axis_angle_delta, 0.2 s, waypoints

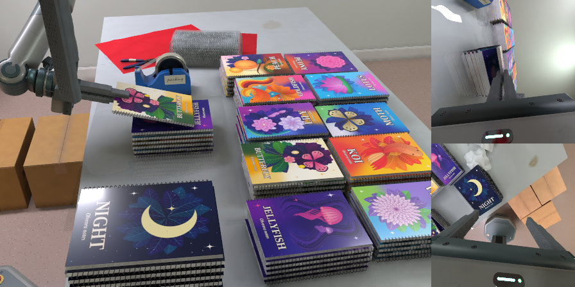R 662 45 443, 0 0 -100, 0 -100 0, 128. L 273 521 124, 72 65 -26, 19 17 97, 6. Camera 1037 -135 667, -49 66 -57, 81 59 0

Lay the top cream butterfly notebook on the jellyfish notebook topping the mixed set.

right position: 0.0 0.0 0.0; rotation: 0.71 -0.68 -0.18 0.1
left position: 0.1 0.0 -0.8; rotation: -0.72 0.69 0.04 0.1; gripper: 3.6
